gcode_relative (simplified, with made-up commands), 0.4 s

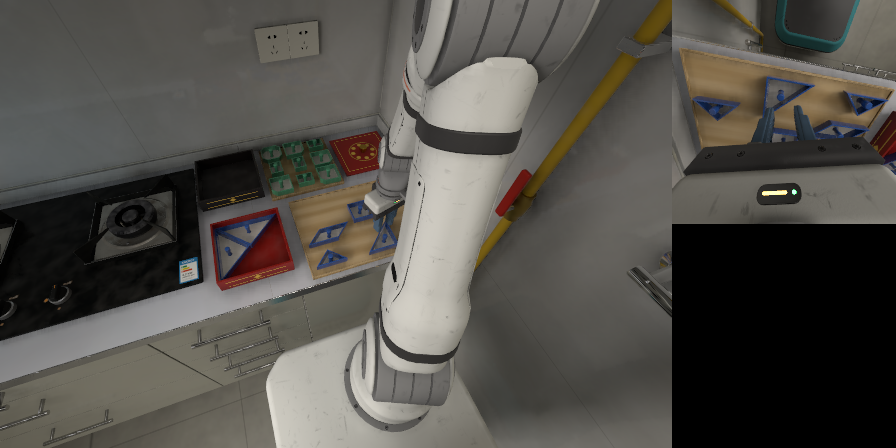R 383 -134 85, 0 0 -100, -27 96 0, 28. Base. Camera -7 126 688, 57 -19 -80, -32 -95 0

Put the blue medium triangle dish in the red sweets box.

G91 G1 X-0.9 Y-4.0 Z-3.3
